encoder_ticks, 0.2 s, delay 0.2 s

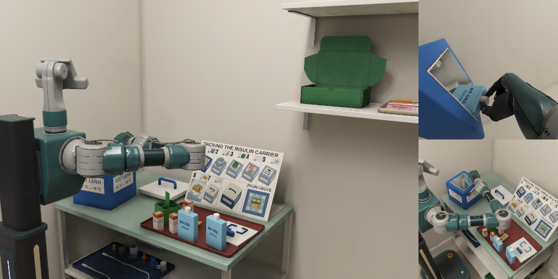R joints 86 35 -93 113 37 -7 21, 502 161 234, 48 60 -64, -15 77 62, 7, tips 15 30 124, 15 60 126, 7 44 71, -10 40 62, -21 39 56. Torso joints 624. Base. Camera -716 -1089 677, 83 52 -22, 54 -84 2
3026,2452,993,3335,2472,1970,2283,7,15,30,124,15,60,126,7,44,71,-10,40,62,-21,39,56,624,0,0,2048

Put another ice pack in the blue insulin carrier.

3173,2404,904,3333,2541,1926,2297,0,17,51,117,20,38,117,7,44,67,-10,40,58,-20,40,54,623,0,0,2048
